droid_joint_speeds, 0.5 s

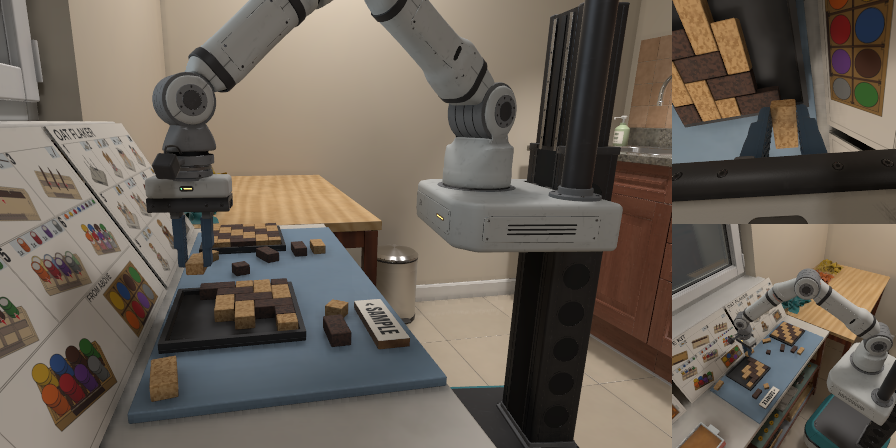R joints -30 50 83 0 47 -62, 599 318 78, 0 0 -100, 100 4 0, 24. Torso joints 488. Camera 432 945 278, -6 -97 -23, -100 6 1

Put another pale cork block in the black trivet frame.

[-0.07, 0.12, -0.17, -0.01, 0.05, -0.09, 1.00, 0.000]
